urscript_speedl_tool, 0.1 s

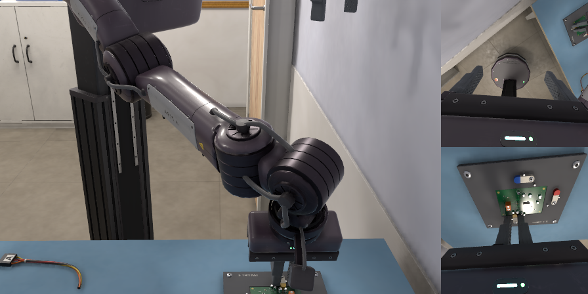R 90 430 512, -1 94 34, -100 0 -2, 11. L 189 102 778, 0 100 0, -62 0 -78, 110. Camera 1275, 0 41 91, 100 0 0

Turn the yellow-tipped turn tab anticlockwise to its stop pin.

speedl(in_tool([0.000, 0.000, 0.000, 0.00, 0.00, 0.00]), a=5) # right
rq_move(230) # right
speedl(in_tool([0.000, 0.000, 0.000, 0.00, 0.00, 0.00]), a=5) # left
rq_move(0) # left
